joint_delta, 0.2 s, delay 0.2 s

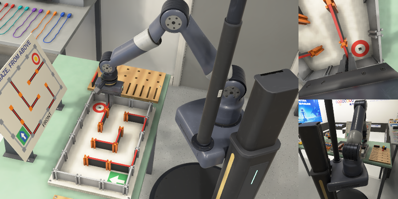R joints -62 49 83 0 49 -85, 287 432 43, 0 0 -100, 53 85 0, 5. Torso joints 507. Base. Camera -840 743 1168, 67 -30 -68, -35 -94 7

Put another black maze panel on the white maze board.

R499502500500499501515 B500500500
